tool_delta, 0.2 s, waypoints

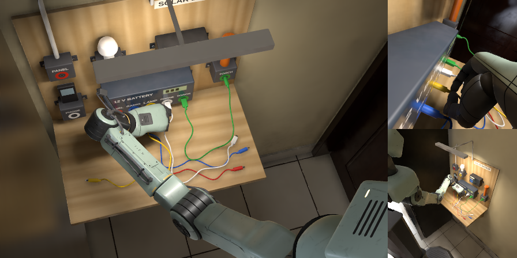R -28 1416 705, 8 95 31, 96 -15 22, 0, tips 23 45 125, 26 64 127, 8 52 86, -13 49 76. Base. Camera 2405, 6 90 43, 100 -7 0

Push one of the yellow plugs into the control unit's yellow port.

R499500499500500500500t503521489i504481489m500500496r500500497 B500500500
